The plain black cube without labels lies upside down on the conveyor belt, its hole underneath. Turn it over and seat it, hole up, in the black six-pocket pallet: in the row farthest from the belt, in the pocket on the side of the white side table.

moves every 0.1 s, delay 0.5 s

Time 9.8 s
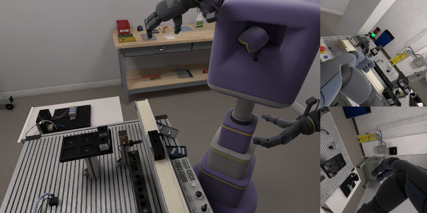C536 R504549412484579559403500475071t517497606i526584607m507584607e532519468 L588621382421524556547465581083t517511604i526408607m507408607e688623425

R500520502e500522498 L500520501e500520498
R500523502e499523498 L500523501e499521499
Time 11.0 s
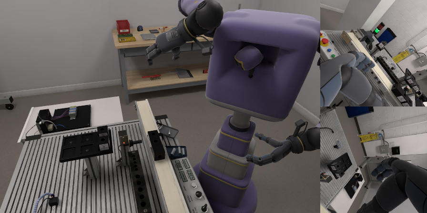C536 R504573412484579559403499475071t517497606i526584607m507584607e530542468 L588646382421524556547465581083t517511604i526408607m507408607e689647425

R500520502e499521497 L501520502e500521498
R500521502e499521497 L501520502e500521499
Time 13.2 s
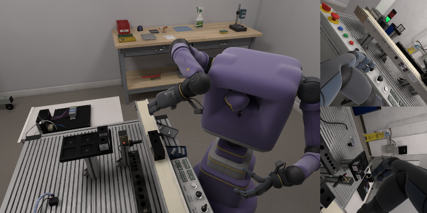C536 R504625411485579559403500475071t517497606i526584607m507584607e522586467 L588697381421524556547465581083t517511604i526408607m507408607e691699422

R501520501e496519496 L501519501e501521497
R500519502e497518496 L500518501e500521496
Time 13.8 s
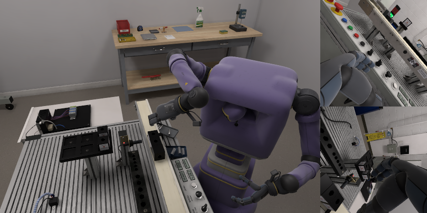C536 R504639411485579559403500475071t517497606i526584607m507584607e519597467 L588711381421524556547465581083t517511604i526408607m507408607e692713420

R501506502e499509497 L500506501e500509496
R501503502 L500502502e500504497
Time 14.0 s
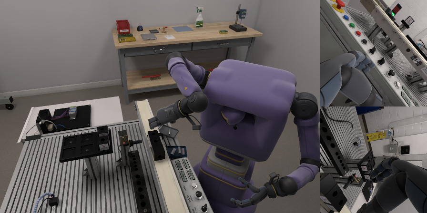C536 R504642412485579559403500475071t517497606i526584607m507584607e519599467 L588714381421524556547465581083t517511604i526408607m507408607e692715420

R501501502
hold
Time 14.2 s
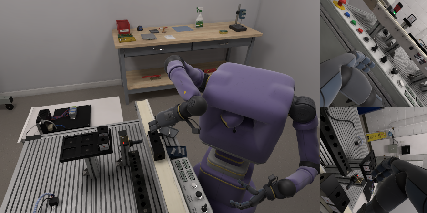C536 R504647412485579559403500475071t517497606i526584607m507584607e518604467 L588719381421524556547465581083t517511604i526408607m507408607e693722419

hold
hold
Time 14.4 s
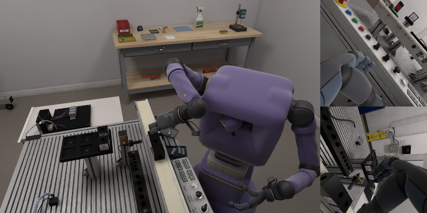C536 R504649412485579559403500475071t517497606i526584607m507584607e517606467 L588721381421524556547465581083t517511604i526408607m507408607e693724418

R500501501 L500501501
R500506500e499507497 L500506500e500504497
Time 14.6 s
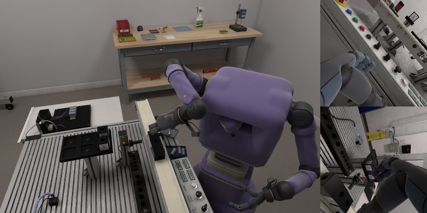C536 R504649412485579559403500475071t517497606i526584607m507584607e517606467 L588721382421524556547465581083t517511604i526408607m507408607e694724418

R499515500e497514495 L500514500e502512495
R499523499e495520495 L500522500501500500500e503518494
R499527500e494522494 L500526500e503520495
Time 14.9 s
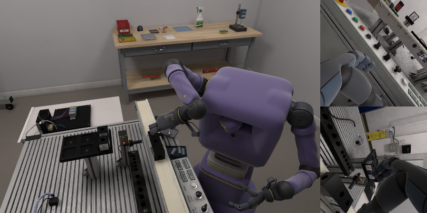C536 R504649412485579559403500475071t517497606i526584607m507584607e517606467 L588721382421524556547465581083t517511604i526408607m507408607e694724418

R500524501e494520495 L501524501e502520496
R501520502500500500500e495519496 L501521502e502520496
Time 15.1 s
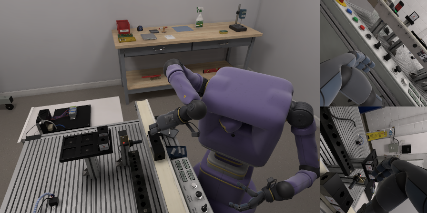C536 R504650412485579559403500475071t517497606i526584607m507584607e517607466 L588722382421524556547465581083t517511604i526408607m507408607e694725418

R501519502e495518496 L500519501e501520495
R500519502e495518496 L500519500e501519494
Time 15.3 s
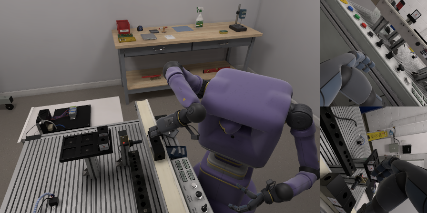C536 R504656411485579559403500475071t517497606i526584607m507584607e516611465 L588728382421524556547464581083t517511604i526408607m507408607e695729417

R500518502e496517497 L501518501e502519494
R502513503e497516498 L501513502e502519493
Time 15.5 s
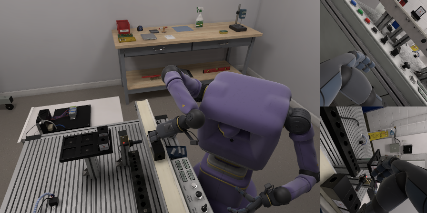C536 R504661411485579559403500475071t517497606i526584607m507584607e514615465 L588733381421523556547464581083t517511604i526408607m507408607e696733416

R502505503e498511499 L501506501499500500500e501513493
R501499503499500500500 L500499501e500504495
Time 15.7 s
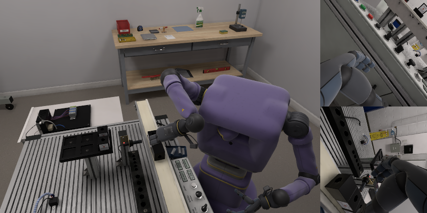C536 R504665411485579559403500475071t517497606i526584607m507584607e514617465 L588737382421523556547464581083t517511604i526408607m507408607e696735416

Le499499498
hold
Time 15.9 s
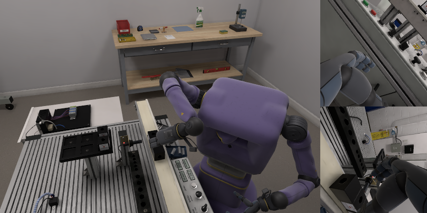C536 R504670411485579559403500475071t517497606i526584607m507584607e512622464 L588742381421523556547464581083t517511604i526408607m507408607e697741414

L500501500
hold
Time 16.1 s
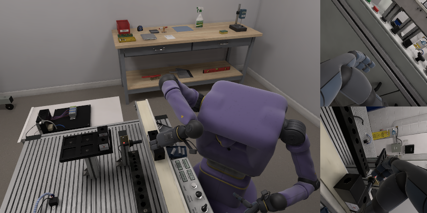C536 R504672412485579560403500475071t517497606i526584607m507584607e512624464 L588744382421524556547465581083t517511604i526408607m507408607e697745413

hold
hold
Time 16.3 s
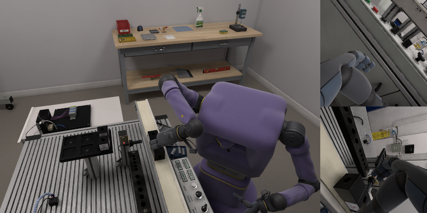C536 R504671412485580559403500475071t517497606i526584607m507584607e512624465 L588743382421524556547465581083t517511604i526408607m507408607e698744413

hold
hold
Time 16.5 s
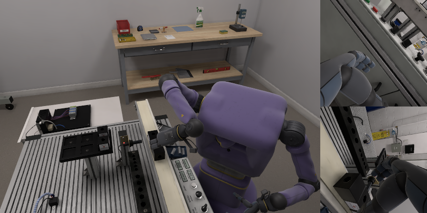C536 R504672412485579559403500475071t517497606i526584607m507584607e512624465 L588744382421524556547465581083t517511604i526408607m507408607e698744413

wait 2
R500503500
R499508499
R498515498
R497520497
R496522499
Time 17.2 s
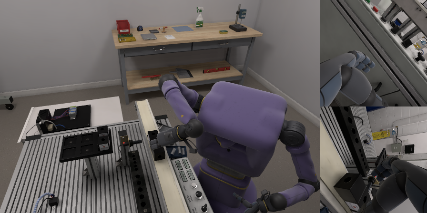C536 R504672412485579559403500475071t517497606i526584607m507584607e512624465 L588744382421524556547465581083t517511604i526408607m507408607e698744413

R496521503t500504500i500496500m500496500
R497518507t500507501i500495500m500498500
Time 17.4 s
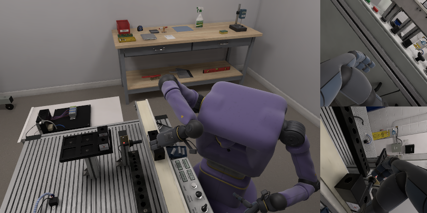C536 R504673412485579559403500475071t517497606i526584607m507584607e511625464 L588744382421524556547465581083t517511604i526408607m507408607e698744413

R497514508t500503500i500497500m500497500
R498508507t500509501i500493500m500497500
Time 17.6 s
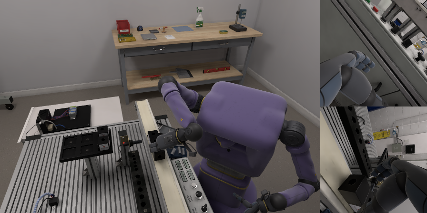C536 R503678411485579559403500475071t517497606i526584607m507584607e510627463 L588744382421524556547465581083t517511604i526408607m507408607e698744413

R499504506t500499499i500499500m500499500
Rt500505500i500494500m500497500
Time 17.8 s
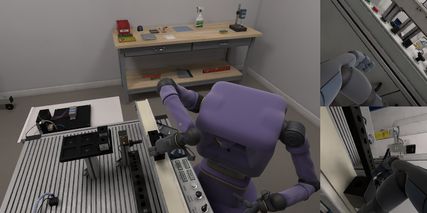C536 R502683411485579559403500475070t517498606i526583607m507583607e509629462 L588744382421524556547465581083t517511604i526408607m507408607e698744413

Rt500496499i500502500m500502500
R501499501t500502500i500495500m500495500
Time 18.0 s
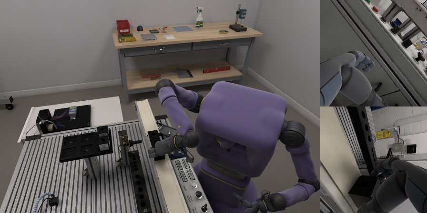C536 R502686413485579559403500475064t517502606i526581607m507581607e507630463 L588744382421524556547465581083t517511604i526408607m507408607e698744413

Rt500509500i500488500m500488500
Rt500510500i500489500m500489500
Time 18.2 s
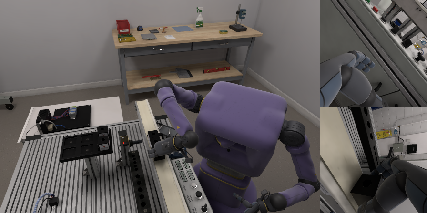C536 R501687414485579559403500475058t517505607i526578607m507578607e506630463 L588744382421524556547465581083t517511604i526408607m507408607e698744413

Rt500509500i500502500m500502500
Rt500503499i500497499m500498499
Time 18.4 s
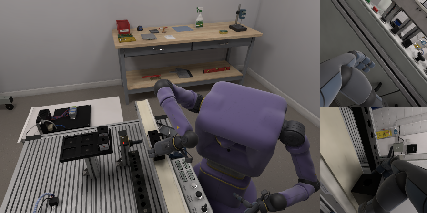C536 R501687414485579559403500475057t517505606i526577607m507577607e506630463 L588744382421524556547465581083t517511604i526408607m507408607e698744413

R500499501t501515498i500487497m500493498
Rt501524495i500477494m500486497
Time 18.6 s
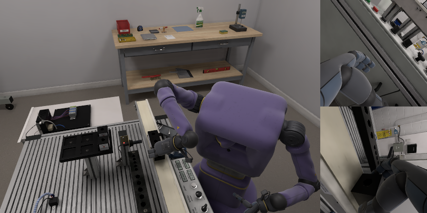C536 R501687414485579559403500475053t517506606i526574607m507574607e506630463 L588744382421524556547465581083t517511604i526408607m507408607e698744413

Rt502529494i500477493m500487497
Rt502531493i500476494m500486498
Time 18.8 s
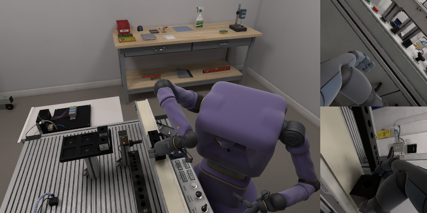C536 R502687414485579559403500475048t517509606i526573607m507573607e506630463 L588744382421524556547465581083t517511604i526408607m507408607e698744413

hold
hold
Ri500477493
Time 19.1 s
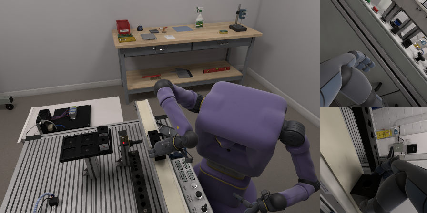C536 R501688414485579559403500475045t517509606i526570606m507570606e506630463 L588744382421524556547465581083t517511604i526408607m507408607e698744413

hold
hold
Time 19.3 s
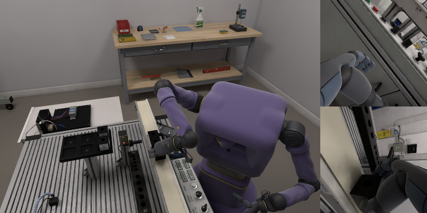C536 R501688414485579559403500475045t517510606i526570606m507570606e506630463 L588744382421524556547465581083t517511604i526408607m507408607e698744413

hold
hold
